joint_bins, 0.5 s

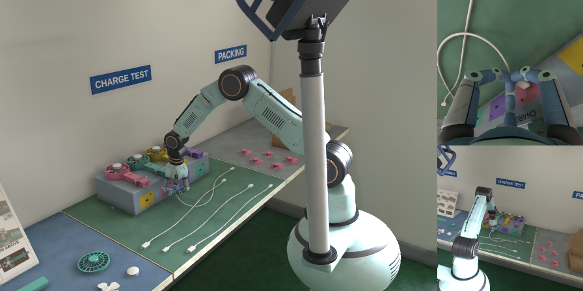R joints -6 42 90 -8 34 0, 565 50 37, 13 -4 -99, 97 22 12, 0, tips 0 -6 133, 7 4 134, -5 3 133. Torso joints 268. Base. Camera -369 1011 796, 55 -74 -38, -80 -59 -1

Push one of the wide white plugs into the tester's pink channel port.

128 131 120 129 133 127 45 128 128 128 128 128 128 128 128 128 128 128 128 128
